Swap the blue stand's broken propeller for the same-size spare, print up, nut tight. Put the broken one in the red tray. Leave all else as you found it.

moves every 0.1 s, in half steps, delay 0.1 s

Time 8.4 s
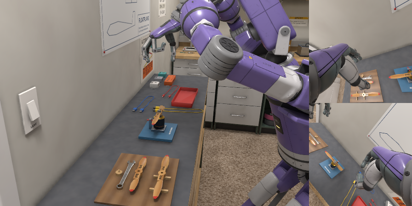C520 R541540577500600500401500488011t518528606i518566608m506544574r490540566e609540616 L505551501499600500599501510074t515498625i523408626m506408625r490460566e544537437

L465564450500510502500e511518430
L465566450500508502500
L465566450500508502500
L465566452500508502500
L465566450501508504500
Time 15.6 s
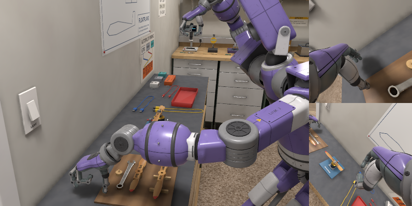C520 R541540576500600500401500488011t518528606i518566608m506544574r490540566e609540616 L453635433490599503597510477075t515498625i523408626m506408625r490460566e552583406

L500454500
L506434499
L534420507500500498500e518458461
L567422516499500496500e538454441
L597436522499500494500e551466434
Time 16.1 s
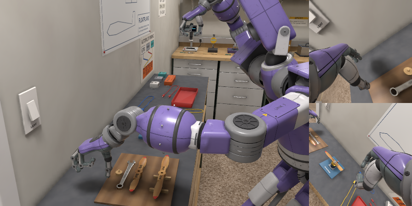C520 R541540577500600500401500488011t518528606i518566608m506544574r490540566e609540616 L457619434490599502597510477075t515498625i523408626m506408625r490460566e554576402

L612450525500500492500e554478439
L621456529500500490500e556478445
L621456529500502490500e551476454
L612460527500502490500e545478464
L599464523498500492500e535480474
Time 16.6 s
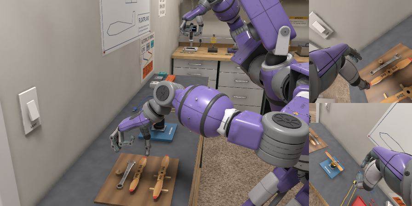C520 R541540576500600500401500488011t518528606i518566608m506544574r490540566e609540616 L487606440496600501597504477075t515498625i523408626m506408625r490460566e568569386

L578474520498500492500
L554484513
L528490506
hold
hold
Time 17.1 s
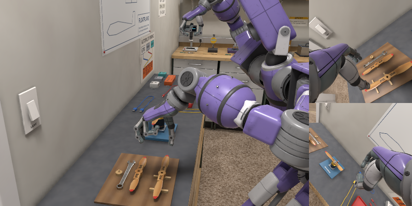C520 R541540576500600500401500488011t518528606i518566608m506544574r490540566e609540616 L503600443499600500597501477075t515498625i523408626m506408625r490460566e575566381

hold
L480516500
L459534501500500502500
L443548500501500504500
L432552498501498506500
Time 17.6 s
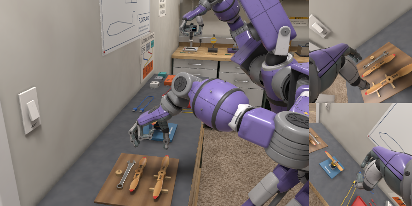C520 R541540576500600500401500488011t518528606i518566608m506544574r490540566e609540616 L497605444499600500597501477075t515498625i523408626m506408625r490460566e572567382

L430556497501498506500
L430558497501500506500e469522527
L430558499501500506500
L428556499501498506500
L428556499501498506500
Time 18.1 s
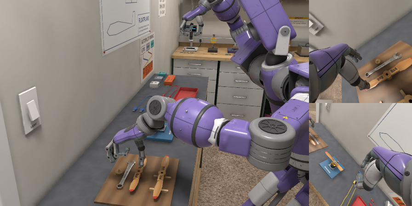C520 R541540576500600500401500488011t518528606i518566608m506544574r490540566e609540616 L478620444495600502597505478075t515498625i523408626m506408625r490460566e564574390

L432554496500500508500
L444544498
L459534499501498506500
L477518499501498504500
hold
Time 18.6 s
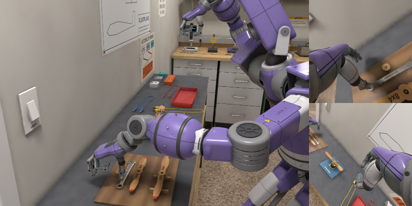C520 R541540577500600500401500488011t518528606i518566608m506544574r490540566e609540616 L463632443491600503597509479075t515498625i523408626m506408625r490460566e557581399

hold
hold
L500500500
L500504500
L500508500
L500510500
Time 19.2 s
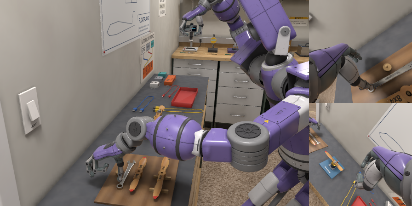C520 R541540576500600500401500488011t518528606i518566608m506544574r490540566e609540616 L463632443490600502597510479075t515498625i523408626m506408625r490460566e556581400

L500510498
L500510498
L500512498500500502500
L500510500
L500510500
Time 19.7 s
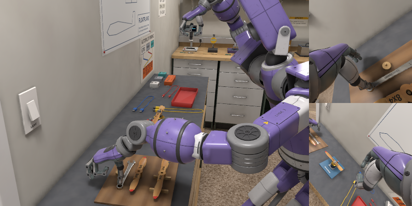C520 R541540576500600500401500488011t518528606i518566608m506544574r490540566e609540616 L463635443490599503597510479075t515498625i523408626m506408625r490460566e556583400

L500508500
L500510500
L500508500
L500510500
L500510500
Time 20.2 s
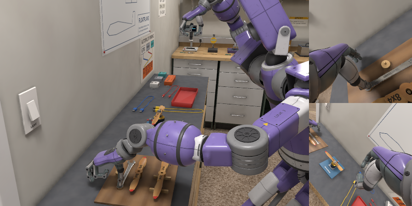C520 R541540576500600500401500488011t518528606i518566608m506544574r490540566e609540616 L463637443490599503597511479075t515498625i523408626m506408625r490460566e557584400

L500500500t500500499
hold
hold
hold
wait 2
L496500493
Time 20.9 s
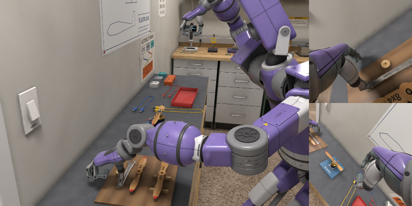C520 R541540576500600500401500488011t518528606i518566608m506544574r490540566e609540616 L463637443490599503597511479075t515498624i523408626m506408625r490460566e557584401

L495500485t500501501
L492500481
L492500481
L492500483
L492500483t500499500
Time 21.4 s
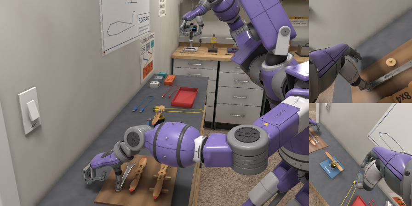C520 R541540577500600500401500488011t518528606i518566608m506544574r490540566e609540616 L461637439490599503597511479076t515499625i523408626m506408625r490460566e557584400

L492502483
L492502483
L492502483
L490502484t499500500
L488500484
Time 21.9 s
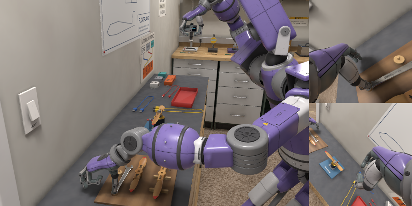C520 R541540577500600500401500488011t518528606i518566608m506544574r490540566e609540616 L459637435490599503597510479075t516498625i523408626m506408625r490460566e556584401

L487500486
L485500489t498499499
L484500491
L483500489
L484500491t499500500
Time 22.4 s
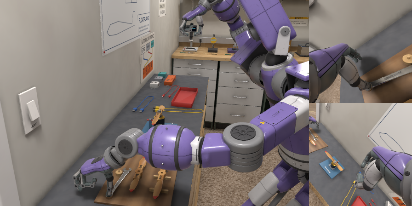C520 R541540576500600500401500488011t518528606i518566608m506544574r490540566e609540616 L455637432490599503597510479074t515498624i523408626m506408625r490460566e555584403

L489496494
L491488498
L496480499
L498470500t501500500
L502450500
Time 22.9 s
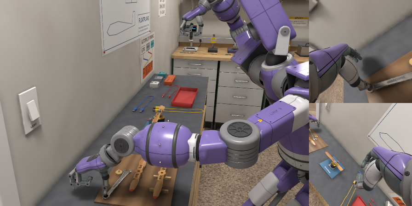C520 R541540576500600500401500488011t518528606i518566608m506544574r490540566e609540616 L453634431490599503597511479074t514498624i523408626m506408625r490460566e553583405

L509430502e504464481
L539422508500500498500e522458458
L574426519499500494500
L602438525498500492500
L617452530498500492500
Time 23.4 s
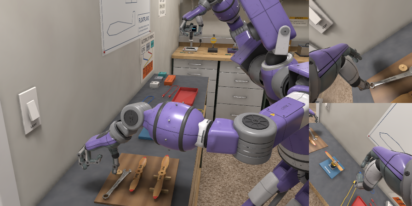C520 R541540576500600500401500488011t518528606i518566608m506544574r490540566e609540617 L464616433491600502597509479074t515498624i523408626m506408625r490460566e557574397

L617458530498502492500
L617460532500502490500e553476454
L613462531500500490500e545472464
L602466525500500492500
L578474520501500494500
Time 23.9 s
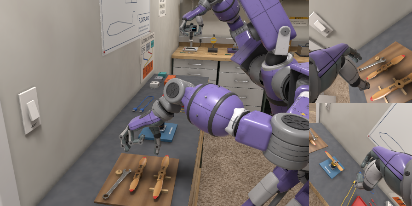C520 R541540576500600500401500488011t518528606i518566608m506544574r490540566e609540617 L494605441497600500598503478074t515498624i523408626m506408625r490460566e571569383

L552484513499500494500
L526490509
hold
L502500500
hold
hold
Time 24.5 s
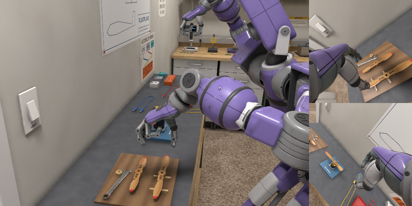C520 R541540576500600500401500488011t518528606i518566608m506544574r490540566e609540617 L504602443500600500598500478074t515498624i523408626m506408625r490460566e576566380

L498502498500502502500
L493502495497506507500
L485504489493514516500
L480506482489520525500
L476506476484526532500
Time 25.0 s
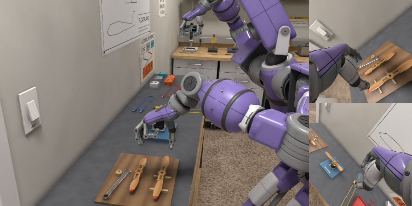C520 R541540577500600500401500488011t518528606i518566608m506544574r490540566e609540617 L501602441491600497596507471074t515498624i523408626m506408625r490460566e577567379

L475504471478532540500
L477502468469538548500e549526479
L482496465459544554500e553522480
L491490467448550560500e563518478
L500484471438552565500e567512479
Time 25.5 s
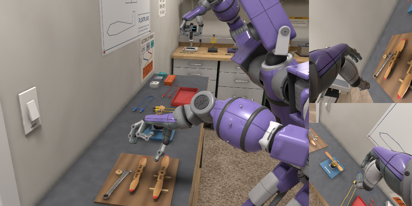C520 R541540576500600500401500488011t518528606i518566608m506544574r490540566e609540617 L494602432448583481571530436074t515498624i523408626m506408625r490460566e588572374

L509476476427554569500e568506483
L518464478418556573500e572496484
L527462484408556575500
L540470495401558573500
L552480503396558570500
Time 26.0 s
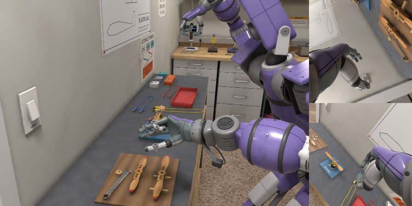C520 R541540576500600500401500488011t518528606i518566608m506544574r490540566e609540617 L497591427402514485515494401074t515498624i523408626m506408625r490460566e606572370

L556492504398556565500
L557510500404554558500
L560528495408552549500
L563542490414550539500
L562550484422548529500
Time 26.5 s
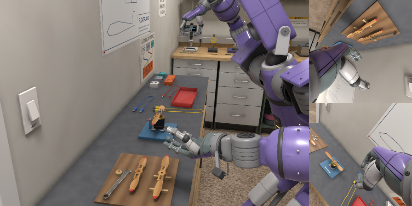C520 R541540576500600500401500488011t518528606i518566608m506544574r490540566e609540617 L513591429415472545496419442074t515498624i523408626m506408625r490460566e620566368

L559552479431544521500
L554550476442540515500
L546544478455532510500
L535532482468524505500
L522520487478516503500
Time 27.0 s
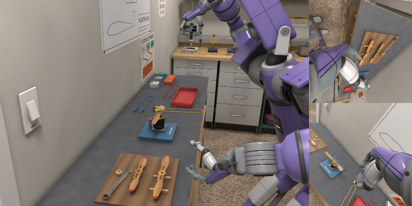C520 R541540576500600500401500488011t518528606i518566608m506544574r490540566e609540617 L529605425442494581499400493074t515498624i523408626m506408625r490460566e627561369

L509510494
hold
L500500498500500500500
hold
L500500500
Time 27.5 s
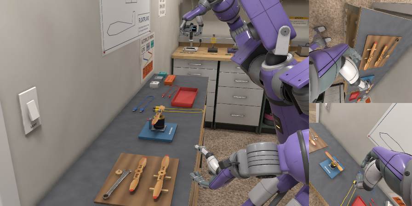C520 R541540576500600500401500488011t518528606i518566608m506544574r490540566e609540617 L531607424446500584500400500074t515498624i523408626m506408625r490460566e628561369

hold
R497504503496502499500
R489510504491504498500
R479518509487506497500
R469526509481508496500
R460534507476510495500e470544511
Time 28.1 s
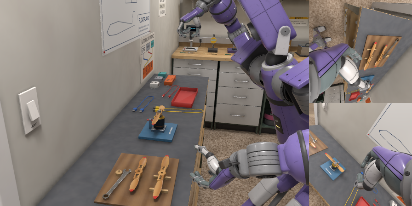C520 R538543577502600493400501491011t518528606i518566608m506544574r490540566e607543618 L531607424446500584500400500074t515498624i523408626m506408625r490460566e628561369

R452544504474512491500
R444550496471512490500e448554505
R433558484468512486500e435562502
R425564467470510484500e425562494
R422568449473510481500e417558485 Le500498502
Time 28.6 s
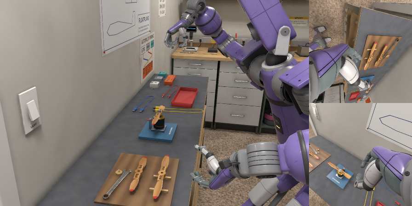C520 R524556575509593466400510500011t518528606i518566608m506544574r490540566e595557619 L531607424446500584500400500074t515498624i523408626m506408625r490460566e628561369

R417572428477508480500e407552475
R416570406481506480500e400544462
R422566388487504478500e395536449
R429562372494502481500e397520440
R439560360502500483500e399506430
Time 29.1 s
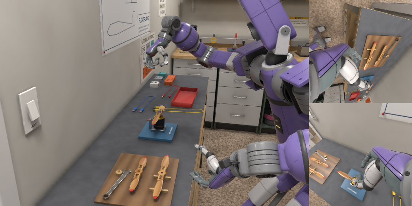C520 R503574551524583449405530502011t518528606i518566608m506544574r490540566e569570611 L531607424446500584500400500074t515498624i523408626m506408625r490460566e628561369

R449554349509500486500e401492419
R461546351515502493500e409480411
R472544353520502498500e418472405
R483538365525502503500e433462406
R489536373529502510500e442454402
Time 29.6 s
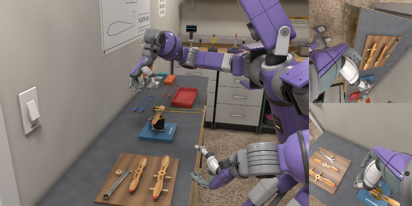C520 R491587513533586460408538507011t518528606i518566608m506544574r490540566e543567589 L531607424446500584500400500074t515498624i523408626m506408625r490460566e628561369

R491532391530502514500e454452403
R493526410529504518500e469448413
R492522424527504523500e477446415
R491518439525504523500e486450425
R489512451521502522500e493458432 Le498498500
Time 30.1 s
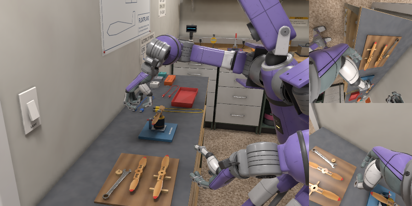C520 R488596488518597484404521518011t518528606i518566608m506544574r490540566e531554564 L531608424446500584500400500074t515498624i523408626m506408625r490460566e628561369

R490504463519502522500e498466445
R490502473514502519500e500470455
R494504481512502516500e503476465
R496498489506502511500e503480477
R497502495505500505500
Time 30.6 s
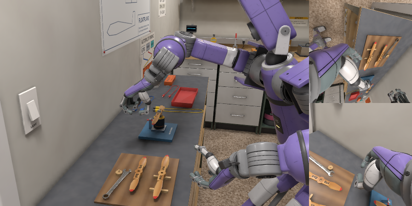C520 R485597481502600499402502521011t518528606i518566608m506544574r490540566e530544550 L531608424446500584500400500074t515498624i523408626m506408625r490460566e628561369

R498498498
hold
L500500500
hold
R499506494
R492522481498502502500
R486542464497506503500
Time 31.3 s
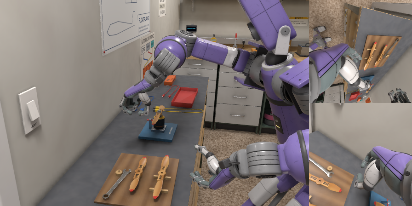C520 R484597480500600500402500521011t518528606i518566608m506544574r490540566e530544548 L531607424446500584500400500074t515498624i523408626m506408625r490460566e628561369

R481556451494506501500
R479564443494506501500
R479566441495508503500
R479566439495508503500
R477566440495508503500
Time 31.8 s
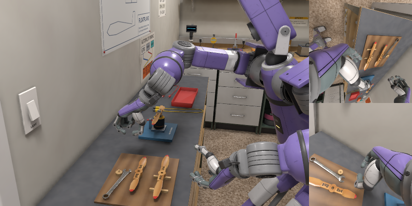C520 R479612467499600496404500527011t518528606i518566608m506544574r490540566e528554534 L531607424446500584500400500074t515498624i523408626m506408625r490460566e628561369

R477566440495508503500e513566430
R479564441495506503500e520580432
R480564445494506501500e528578431
R482552457495506503500e529554436
R489538468497504503500
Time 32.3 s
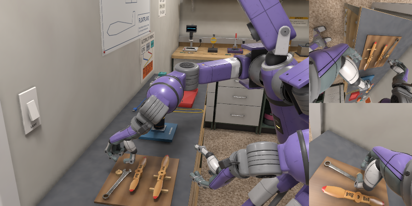C520 R473629451498600492406501534011t518528606i518566608m506544574r490540566e533572514 L531607424446500584500400500074t515498624i523408626m506408625r490460566e628561369

R494518483
hold
hold
R498510500
R498520500
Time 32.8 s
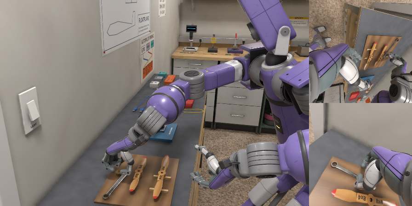C520 R471634447496599490406500535011t518528606i518566608m506544574r490540566e536576507 L531607424446500584500400500074t515498624i523408626m506408625r490460566e628561369

R500524500500502500500
R500524502
R500526502
R500524500e508522498
R500514500
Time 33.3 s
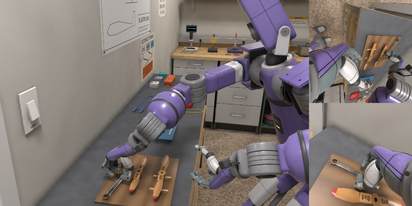C520 R471640447496599490407500536011t518528606i518566608m506544574r490540566e537579506 L531607424446500584500400500074t515498624i523408626m506408625r490460566e628561369

hold
R500500500
hold
R500502500
R500504500
R500508500
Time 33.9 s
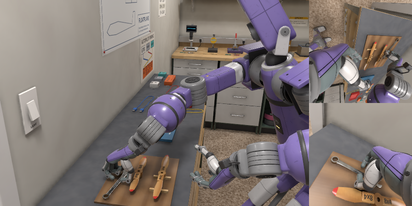C520 R471642447496599490407500536011t518528606i518566608m506544574r490540566e538581506 L531607424446500584500400500074t515498624i523408626m506408625r490460566e628561369

R500508500
R500508500
R500508500
R500510500
R500508500
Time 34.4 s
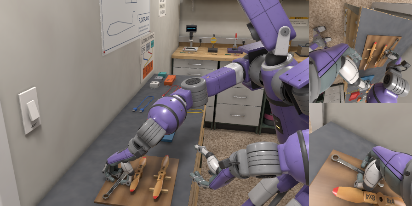C520 R471644447496599490407500536011t518528606i518565607m506544574r490540566e539582505 L531607424446500584500400500074t515498624i523408626m506408625r490460566e628561369

R500500500
hold
hold
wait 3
Rt500504500i500497500
Rt500505500i500495500
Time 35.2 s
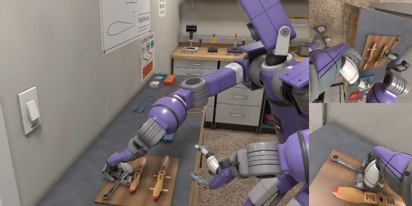C520 R471644447496599490407500536011t518528606i518565607m506544574r490540566e539583505 L531607424446500584500400500074t515498624i523408626m506408625r490460566e628561369

hold
R500502500t500500501i501495500
Rt500497500i501495500
hold
Ri500495500
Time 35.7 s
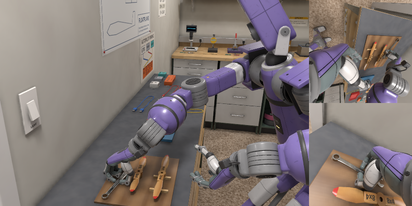C520 R471644447496599490407500536005t518532606i519559608m506544574r490540566e539583505 L531607424446500584500400500074t515498624i523408626m506408625r490460566e628561369

Rt500501500i500499500r500500499
Rt500504499i500498499m500500497r500500497
hold
Rt500504499i500497499m500500497r500500497
Rm500500497r500500497
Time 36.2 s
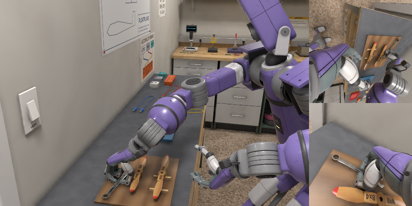C520 R471644447496599490407500536003t518532606i519556607m506544572r490540564e539583505 L531607424446500584500400500074t515498624i523408626m506408625r490460566e628561369

R498502500m500500497
Rm500500497r500500497
hold
Ri501496498m500500497r500501498
hold
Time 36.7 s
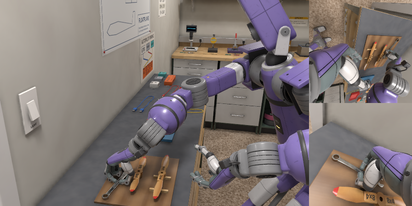C520 R471644447496599490407500536002t518534606i518557608m507544568r490541559e539582505 L531607424446500584500400500074t515498624i523408626m506408625r490460566e628561369

R498500500 Lt500494500i500503500m500504500
R498494500m500501499r500501499 Lt500489500i500508500m500510500
R498488500 Lt500486500i500511500m500512500
R500482500 Lt500488500i500511500m500512500
R500476500 Lt500490500i500511500m500512500
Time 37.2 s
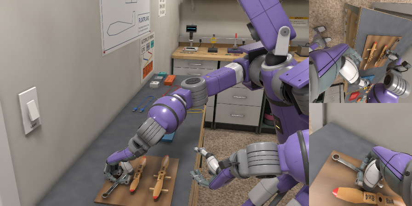C520 R471643447496599490407500536002t518534606i519557608m507545565r490542558e538582505 L531607424446500584500400500056t515488624i523416626m506417625r490460566e628561369

R500468500 Lt500491500i500512500m500512500
R500458502 Lt500492500i500511500m500505500
R500442502500498502500 Lt500498500i500506500m500505500
R501434504500490502500 Lt500498500i500504500
R506444511503468503500 Lt500501500m500501500
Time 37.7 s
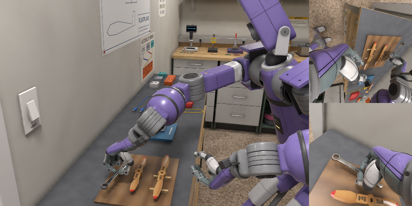C520 R471633448495599490407499536002t518534606i519557608m507545565r490542558e536577508 L531607424446500584500400500028t515475624i523433626m506431625r490460566e628561369

R510460518507448505500e465476583 Lt500493499i500505499m500503499r500500499
R511476524509438504500e470482590 Lt500498500i500500499m500501500r500500501
R511484524509436502500e478488587 Lt500496499i500501499m500503499r500499500
R514486526507432503500e481490584 Lt500501500i500498500m500499500r500500501
R514488526509430502500e488490578 Lt500501501
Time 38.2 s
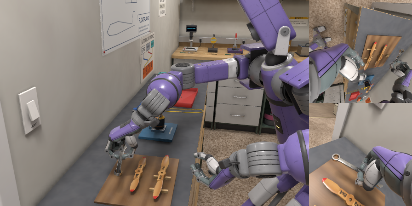C520 R473623452495600494400495492002t518534606i519557608m507545565r490542558e529572528 L531607424446500584500400500021t515471624i523436625m506435625r490460566e628561369

R513486524509432502500e494490565
R513488524509432502500e496492558
R511486524508432500500e501492553
R511488524508432500500e500496539 L497500507
R511488524508432500500e500498529 L491500524
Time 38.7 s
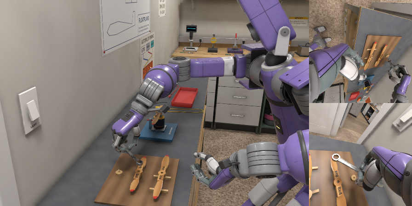C520 R477619459495600500425496434002t518534606i519557608m507545565r490542558e527569545 L531607424446500584500400500023t515472625i523435625m506434625r490460566e628561369

R511488524508434498500 L483500547
R511484524508432498500 L476498571500502500500
R512488526509432496500 L470498588
R511488524509434496500 L466498599500502500500
R513486524509432496500 L464498606500504500500
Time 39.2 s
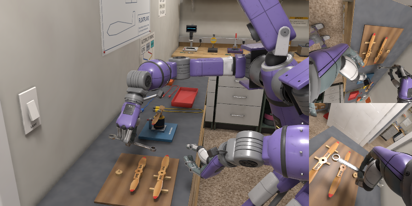C520 R481616466494600504477503403002t518534606i519557608m507545565r490542558e527570549 L526607438447500585500400500023t515472625i523435625m506434625r490460566e619567368

R513488524511432496500 L462496608
R516486527511432496500 L463496610e396548522
R523486542509440496500 L464498606500502498500e394540531
R531486559507452496500 L465498602e396538541
R534488572505472497500 L467500595e405536545
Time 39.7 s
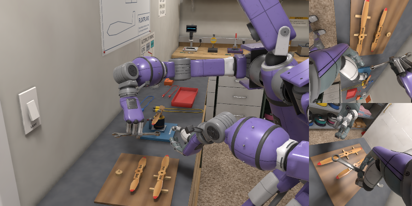C520 R485612473493599508536510407002t518534607i519557608m507545565r490542558e527569542 L517606467450500586500400500023t515472625i523435625m506434625r490460566e594580373

R537490574503488497500e507496580 L473498582500500500500
R532494565 L478498560
R522494544 L488498537500502500500
R512500520 L496502517
R503500505 L499500504500500500500
